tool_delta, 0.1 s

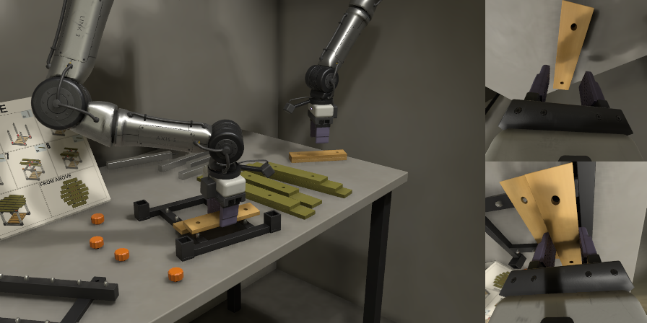R -50 522 1089, -7 99 11, 54 13 -83, 41. L 224 503 1582, 0 100 0, -12 0 99, 52. Base. Camera 1317, 0 35 94, 100 1 0

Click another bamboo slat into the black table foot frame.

R500500501500500500491 L501500503 B500500500
